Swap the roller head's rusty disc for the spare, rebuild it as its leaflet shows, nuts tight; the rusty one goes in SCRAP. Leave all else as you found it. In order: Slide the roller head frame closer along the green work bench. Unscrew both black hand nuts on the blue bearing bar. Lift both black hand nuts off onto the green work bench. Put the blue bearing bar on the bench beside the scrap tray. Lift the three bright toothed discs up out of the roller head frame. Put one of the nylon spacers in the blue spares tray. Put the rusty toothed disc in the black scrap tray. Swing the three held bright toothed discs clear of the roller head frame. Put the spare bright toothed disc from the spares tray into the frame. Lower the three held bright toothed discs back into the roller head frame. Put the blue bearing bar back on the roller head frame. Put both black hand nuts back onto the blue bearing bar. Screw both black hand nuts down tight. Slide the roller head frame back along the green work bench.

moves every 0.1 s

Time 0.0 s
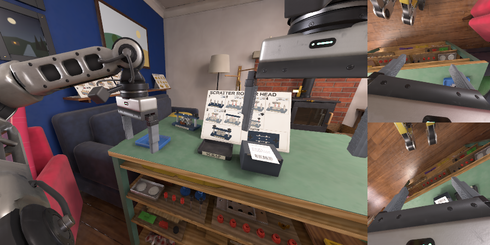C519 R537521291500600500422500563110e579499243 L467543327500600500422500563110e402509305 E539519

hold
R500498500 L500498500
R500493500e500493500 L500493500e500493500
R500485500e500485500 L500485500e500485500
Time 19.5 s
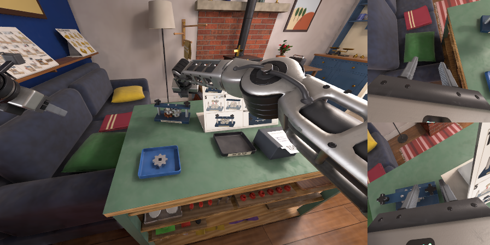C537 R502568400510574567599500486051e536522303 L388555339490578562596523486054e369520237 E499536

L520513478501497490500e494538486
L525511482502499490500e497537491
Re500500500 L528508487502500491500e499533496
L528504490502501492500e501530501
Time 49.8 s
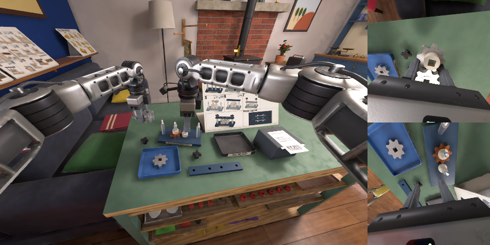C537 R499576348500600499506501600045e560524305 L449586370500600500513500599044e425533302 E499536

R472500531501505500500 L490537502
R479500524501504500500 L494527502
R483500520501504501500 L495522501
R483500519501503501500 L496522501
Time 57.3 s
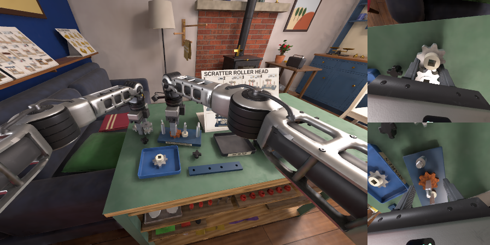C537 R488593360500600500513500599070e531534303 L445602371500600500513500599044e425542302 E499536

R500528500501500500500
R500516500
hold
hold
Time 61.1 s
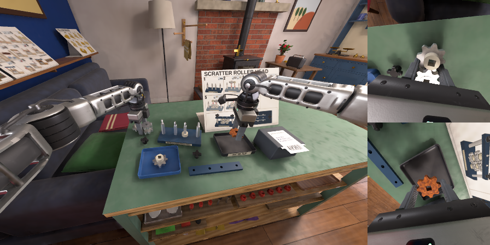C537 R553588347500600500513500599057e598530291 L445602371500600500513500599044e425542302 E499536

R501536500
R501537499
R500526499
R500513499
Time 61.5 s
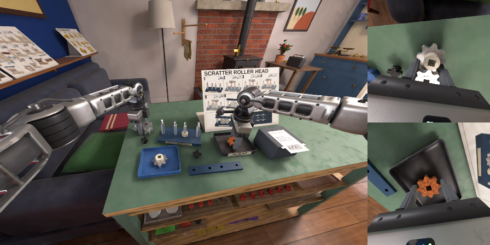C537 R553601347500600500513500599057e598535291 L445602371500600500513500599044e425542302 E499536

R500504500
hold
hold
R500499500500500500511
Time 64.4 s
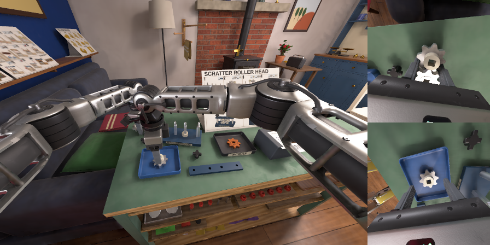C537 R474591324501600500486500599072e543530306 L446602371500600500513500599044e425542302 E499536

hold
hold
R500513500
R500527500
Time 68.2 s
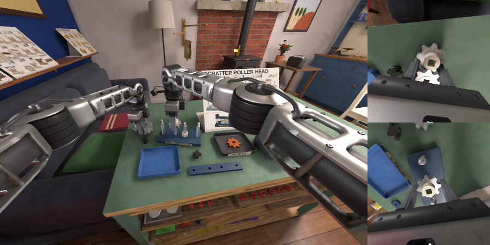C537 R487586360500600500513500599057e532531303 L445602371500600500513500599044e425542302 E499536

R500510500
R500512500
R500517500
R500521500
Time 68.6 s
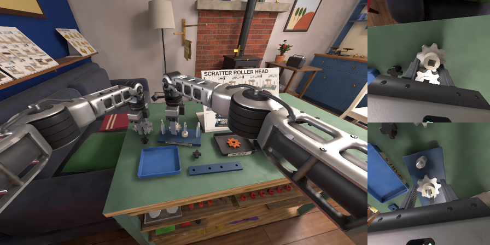C537 R487592360500600500513500599057e532534303 L445602371500600500513500599044e425542302 E499536

R500520500
R500515500
R500507500
hold
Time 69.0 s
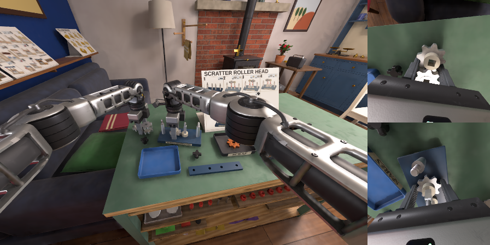C537 R487599360500600500513500599057e531538303 L445602371500600500513500599044e425542302 E499536

hold
R500500500500501500513
hold
hold
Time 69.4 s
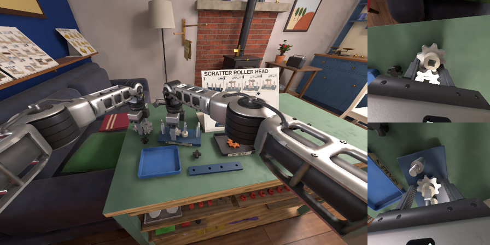C537 R487599360500600500514500599070e531538303 L445602371500600500513500599044e425542302 E499536

hold
R500493499
R500471499
R502452499500500500478 L502491499
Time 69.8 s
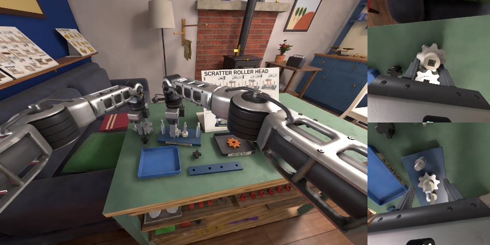C537 R487590360500600500513500599065e532535303 L446602371500600500513500599044e425542302 E499536

R504448496500499500500 L506472498
R508457491500498500496 L509457498
R516477483500497500500 L510458498
R521494477500496500500 L509466498
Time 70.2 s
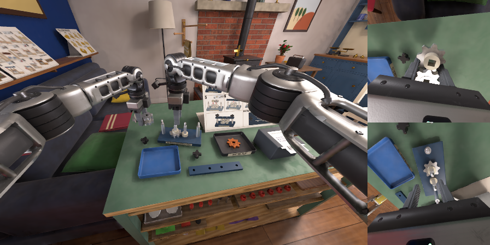C537 R493576355500600501510499600046e542525305 L449587370500600500513500599044e424535302 E499536

R523500474500496500500 L510469497
R528500468499495500500 L521472494
R534501461499494500500 L536477491
R537507460499494500500 L546486489
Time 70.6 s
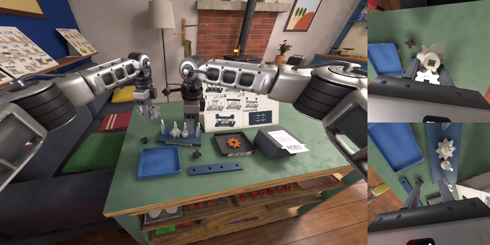C537 R506576340500600501502499600046e565524305 L461576367500600500513500599044e428530303 E499536

R536515461499494500500e548502488 L549494489
R534524462499494500500 L549498488
R532529464499494500500 L550498488
R531532465499494500500 L550498488
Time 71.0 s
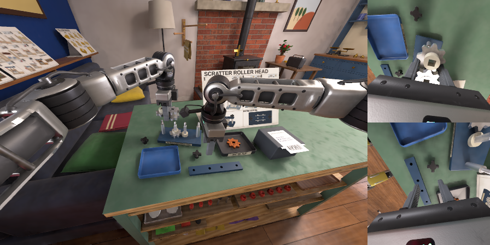C537 R520587324500600501492499600046e585527298 L483576362500600500513500599044e439529304 E499536

R529530467499494500500 L547498488
R519519478 L530499492
R507507492
R500501499 L499499501
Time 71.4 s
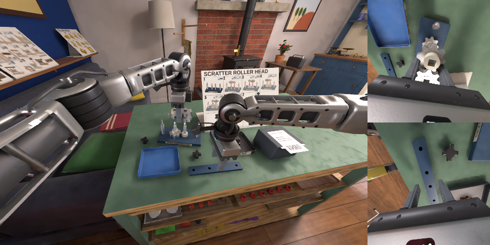C537 R527594317500600500488500599046e595531293 L493576360500600500513500599044e448529304 E499536

hold
hold
hold
hold
R500512500 L500506499
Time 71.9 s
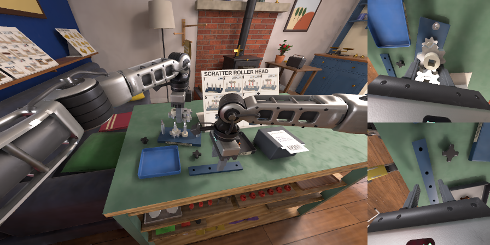C537 R527594317500600500488500599046e595531293 L493576360500600500513500599044e448529304 E499536

R500524500 L500513499
R500525500 L500517500
R500518500 L500515500
R500509500 L500512500
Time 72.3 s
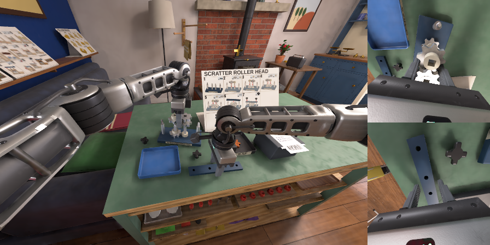C537 R527603317500600500488500599046e594536294 L493583359500600500513500599044e447533304 E499536

R500503500 L500509500
L500509499
L500509500
L500509500
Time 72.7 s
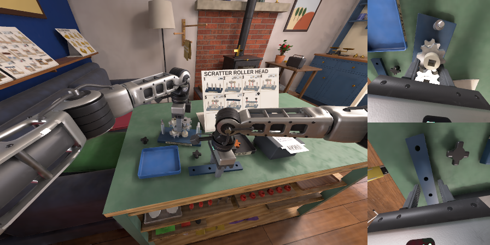C537 R527604317500600500488500599046e594536294 L493588360500600500513500599044e447535304 E499536

L500509500
L500509500
L500508500
L500508500
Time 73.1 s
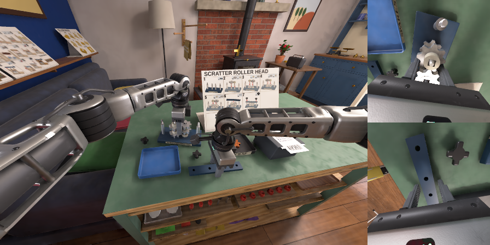C537 R527604317500600500488500599046e594536294 L493593360500600500513500599044e447538304 E499536

L500508500
L500505500
hold
R500500500500500500470
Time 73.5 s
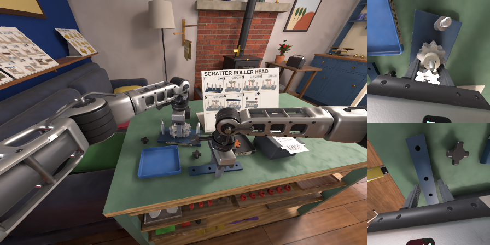C537 R527604317500600500488500599046e594536294 L493596360500600500513500599044e447539304 E499536

hold
hold
hold
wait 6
L500500500500500500518
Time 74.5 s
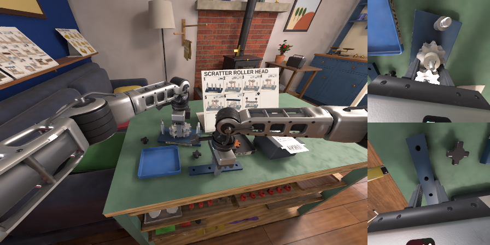C537 R527604317500600500488500599031e594536294 L493596360500600500513500599044e447539304 E499536

hold
hold
hold
R499489501 L500488499
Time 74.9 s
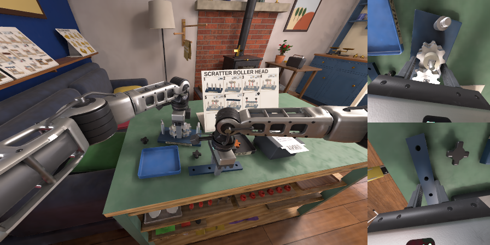C537 R527604317500600500488500599031e594536294 L493595360500600500513500599062e447539304 E499536

R497469503 L500466499
R496453506501501500500 L495454498500500500490
R495448506 L486458496
R491453511500502500500e490477504 L472472494
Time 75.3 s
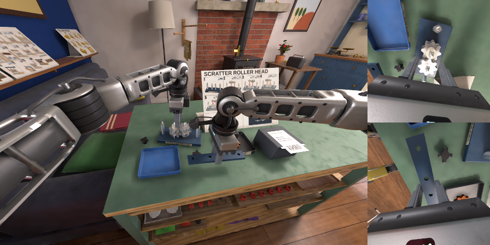C537 R525587319500600500489500599031e593529294 L490579359500600500513500599052e444531304 E499536

R484462519500503500500e480479509 L457487491
R477475528500505499500e470485514 L448497489
R472488535500506500500 L447501489
R470497538500506500500 L449505489
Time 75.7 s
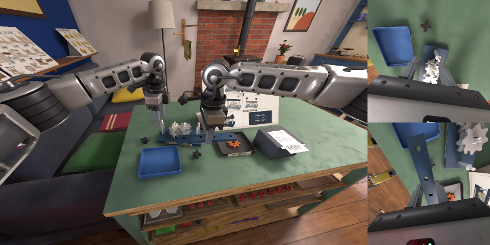C537 R516576330500600500496500600031e581523300 L470576354500600500513500599052e422530301 E499536

R470500539500506500500 L451512489
R469500539501507500500 L461525491
R469499539501507500500 L478541495
R471500537501506500500 L491539498
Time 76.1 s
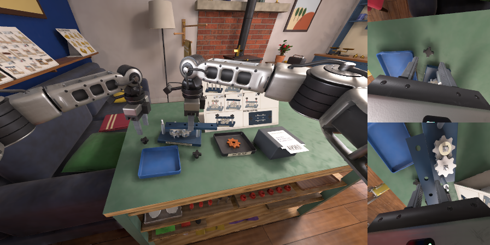C537 R503576347500600499506501600031e560524305 L454587351500600500513500599052e407536296 E499536

R475500532501505500500 L497520499500500500500
R478499528501505500500
R486499519
R495500508501501500500 L500499500
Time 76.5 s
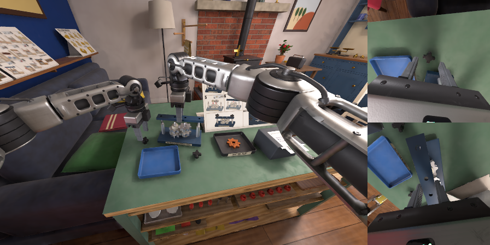C537 R493576358500600499513501599031e540525305 L453592351500600500513500599052e406538295 E499536

hold
R501499501
hold
hold
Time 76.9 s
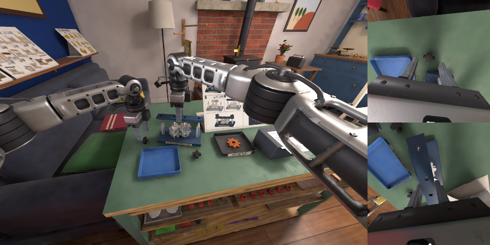C537 R493576360500600500513500599031e539526305 L453592351500600500513500599052e406538295 E499536

R500506499
R501512499
R501513500
R500511500
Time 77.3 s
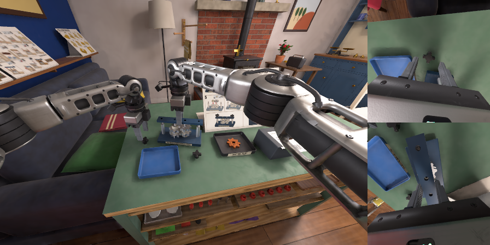C537 R493581360500600500513500599031e540528305 L453592351500600500513500599052e406538295 E499536

R500510500
R500509500
R500504500
hold
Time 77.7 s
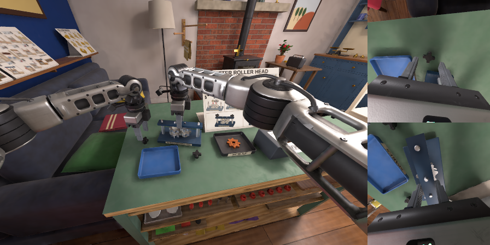C537 R493585360500600500513500599031e540530305 L453592351500600500513500599052e406538295 E499536

hold
R500501500500500500514
hold
hold
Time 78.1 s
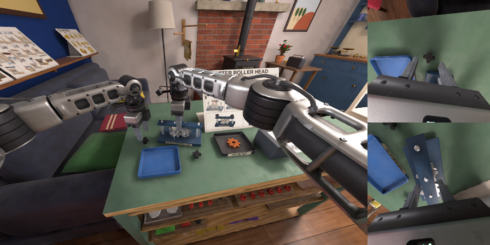C537 R493585360500600500513500599045e540530305 L453592351500600500513500599052e406538295 E499536

hold
R502491497500505500506
R505475492500512500500
R509472484500524500500
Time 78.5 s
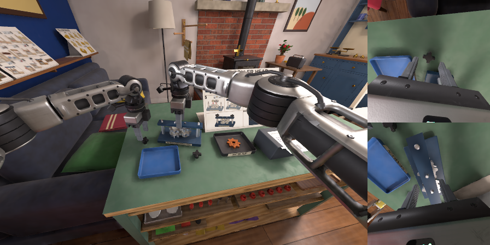C537 R494580358500600500522500598051e543527305 L453592351500600500513500599052e406538295 E499536

R514485476500537500500
R518497471500546500500
R520501469500550500500
R520504467499552500500
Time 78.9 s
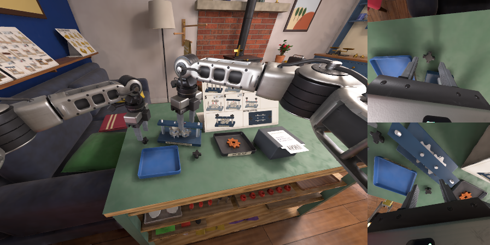C537 R501576346500600501576499565051e561523305 L453592351500600500513500599052e406538295 E499536

R520512467499552500500e536496493
R519524469499549500500
R516538474499541500500
R511540482499529500500
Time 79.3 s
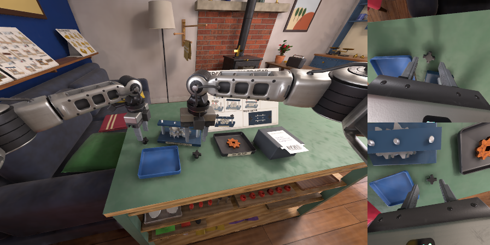C537 R509586333500600500600500499051e574524303 L453592351500600500513500599052e406539295 E499536

R505523491500514500500
hold
hold
hold
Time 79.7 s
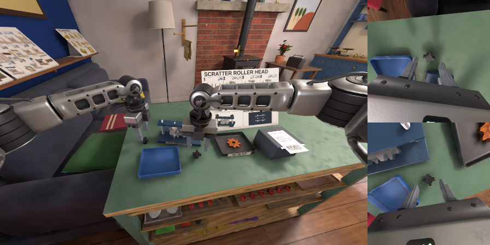C537 R510592331500600500599500487051e576527302 L453592351500600500513500599052e406539295 E499536

R500512500 L500512500500499500500
R501523500500501500500 L499523500500498500500
R501523501 L499524501500498500500
R500517501 L500517501
